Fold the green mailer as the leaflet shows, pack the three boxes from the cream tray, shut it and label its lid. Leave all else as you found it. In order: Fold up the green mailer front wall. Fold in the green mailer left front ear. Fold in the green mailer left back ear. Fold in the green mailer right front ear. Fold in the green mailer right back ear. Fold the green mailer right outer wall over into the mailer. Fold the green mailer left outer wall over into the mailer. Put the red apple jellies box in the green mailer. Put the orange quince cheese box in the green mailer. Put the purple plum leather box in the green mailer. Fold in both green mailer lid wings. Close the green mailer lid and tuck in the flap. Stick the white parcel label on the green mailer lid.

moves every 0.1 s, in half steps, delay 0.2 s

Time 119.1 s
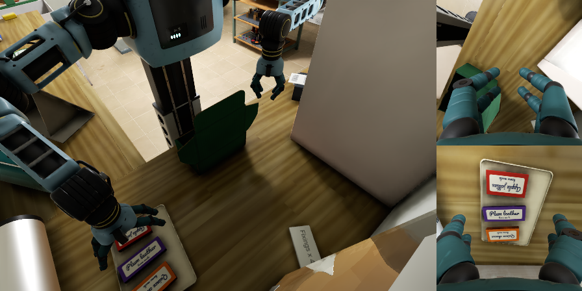C549 R441634292500600500578500563112t519424626i519575626m481576626r481424626e384560340 L539619408500600500596500472030t518523631i519477631m481477631r481523631e584563470

hold
hold
hold
R495498507t500503501i500499501m500497501r500503501
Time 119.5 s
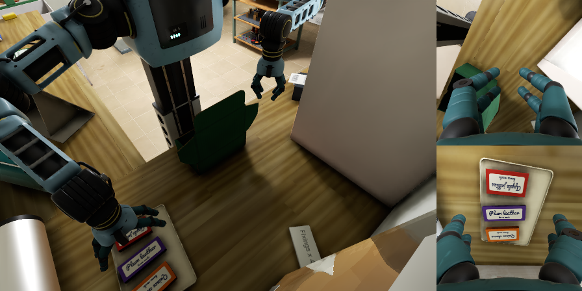C549 R442634292500600500578500563112t519424626i519575626m481576626r481424626e385560340 L539619407500600501596500472030t518523631i519477631m481477631r481523631e583563469

R487512516500502500500t500506503i500496502m500494503r500506503
R476526527500504500500t500508504i500491504m500490505r500510505
R466538536500506500500t500501501i500497502m500499501r500501501
R461542538500508500500t500504501i500493503m500494502r500506502
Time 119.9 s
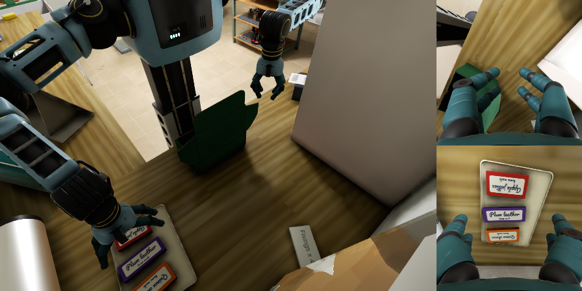C549 R441635293500600500578500562112t519428628i519573627m481573627r481428627e384560340 L539619407500600500596500472030t518523631i519477631m481477631r481523631e583563469

R463542539500508500500t500502501i500498502m500498501r500502501
R466542536500508500500i500498501m500497502r500503502
R469544533500506500500t500503502i500497502m500497502r500503502
R475546529500506500500i500496501m500496501r500504501
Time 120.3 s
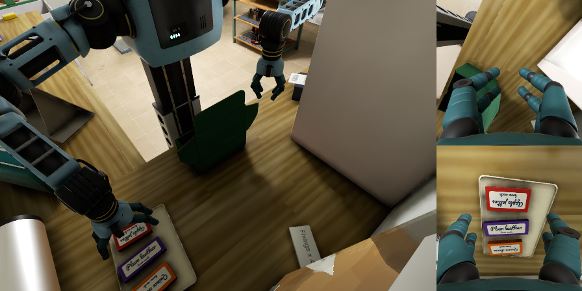C549 R436641298500600500580500559112t519432629i519568630m481568629r481433630e380559343 L539619407500600500596500472030t518523631i519477631m481477631r481523631e583563469

R480546522500506500500t500504501
R487548516t500504501i500497501m500495502r500505502
R492550510t500508502i500492503m500490503r500510503
R495548507t500500499i500499500m500501500r500499500
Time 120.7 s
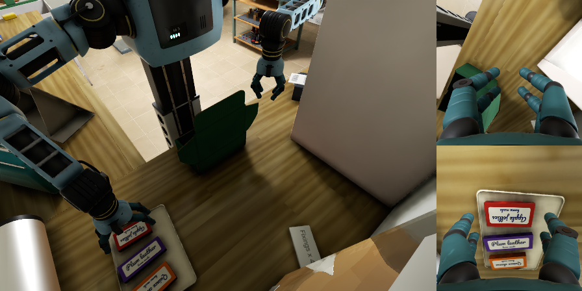C549 R431649302500600500583500556112t519435631i519564631m481564631r481436631e378559345 L539619407500600500596500472030t518523631i519477631m481477631r481523631e583563469

R498534504t500498499i500501499m500503499
Rr500495498
hold
hold
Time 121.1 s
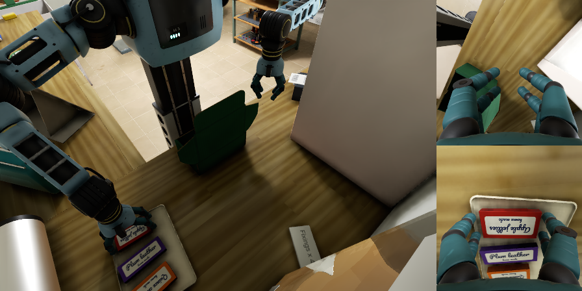C549 R430657303500600500583500556108t519438631i519562632m481562632r481438632e379562344 L539619407500600500596500472030t518523631i519477631m481477631r481523631e583563469

hold
Rt500505500i500495500m500496500r500505500
hold
Rt500505500i500495500
Rt500505500i500495500m500496500r500504500
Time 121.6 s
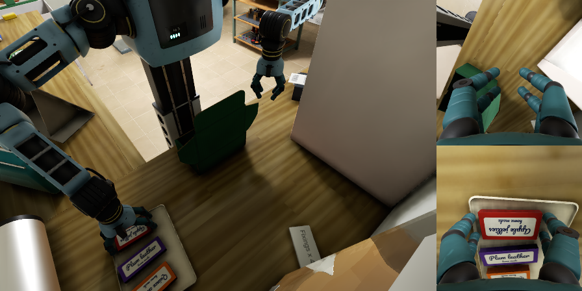C549 R430658303500600500583500556105t519440631i519561631m481561632r481439631e380562344 L539619407500600500596500472030t518523631i519477631m481477631r481523631e583563469

Rt500505500i500495500r500504500
Rt499500500i500500501m500497500r500504500
Rt500501500i500498501m500501500r500501500
Rt500505501i500491502m500495501r500505501
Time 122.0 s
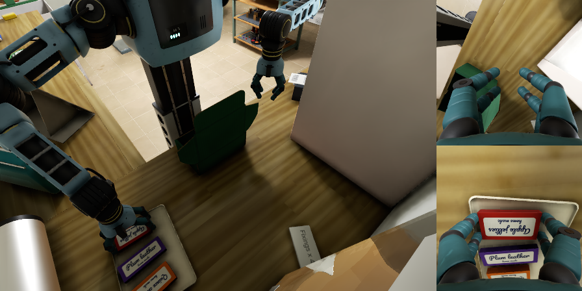C549 R430658303500600500583500556097t519444631i519557631m481558632r481443631e380562344 L539619407500600500596500472030t518523631i519477631m481477631r481523631e583563469

Rt500509501i500486502m500489502r500512502
Rt500509501i500485502m500487502r500513502
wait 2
R501500503t500506501i500488501m500491501r500509501
R501502503t500505501i500490501m500493501r500507501
Ri500491501m500494501r500506501
R499504502t500504501i500492501m500495501r500506501
Ri500493501r500505501
Rt500504501m500496501
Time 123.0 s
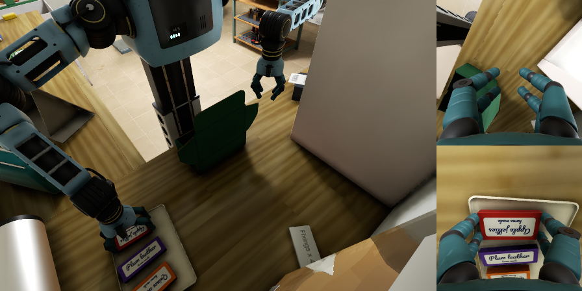C549 R430658303500600500583500556095t519445631i519556631m481556632r481445631e380562344 L539619407500600500596500472030t518523631i519477631m481477631r481523631e583563469

Rr500505501
Rt500504501i500493502
Rm500496501
hold
R501488503t500507501i500488502m500491502r500510502
R501464503t500508501i500486502m500488502r500512502
R503438514i500486502
R506420533500496500500t500508501i500486502
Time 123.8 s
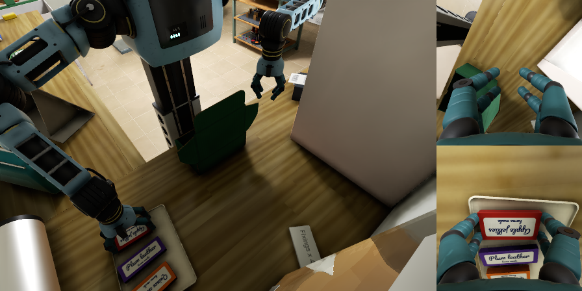C549 R430657303500600500583500556095t519445631i519557631m481556632r481445632e380562344 L539619407500600500596500472030t518523631i519477631m481477631r481523631e583563469

R509414562500492500500
R511416589500486500500
R516426610500486500500
R518444626
